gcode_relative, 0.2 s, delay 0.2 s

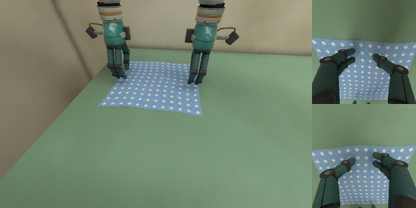R 536 -74 38, 0 0 -100, -100 2 0, 40, tips 0 -29 145, 12 28 147, -12 28 147. L 540 169 38, 0 0 -100, 100 -3 0, 40, tips 0 29 145, 12 -28 147, -12 -28 146. Base. Head 7 46. Camera 188 10 242, 69 8 -72, 12 -99 0

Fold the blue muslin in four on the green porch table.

T1 G91 G1 X1.8 Y0.1 Z-6.7 A0.0 B0.0 C0.0 S40.2
T2 G91 G1 X2.0 Y0.0 Z-6.7 A0.0 B0.0 C0.0 S41.0
